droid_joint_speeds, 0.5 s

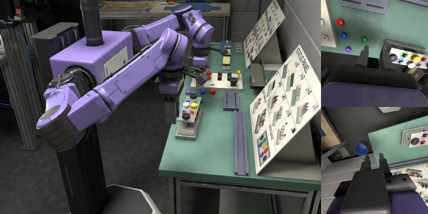R joints 105 63 104 113 -14 -146 -71, 421 -259 182, 0 0 -100, -6 100 0, 28. L joints 110 46 87 116 -35 -114 -65, 419 126 105, 0 -1 -100, 12 -99 1, 34. Torso joints 655. Camera 662 -1039 672, -29 82 -49, 95 31 -4

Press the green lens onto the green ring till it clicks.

[-0.01, 0.00, 0.00, 0.00, 0.00, 0.00, 0.00, 0.70, -0.17, 0.17, 0.00, 0.11, -0.20, 0.05, -0.07, 0.62, 0.001]
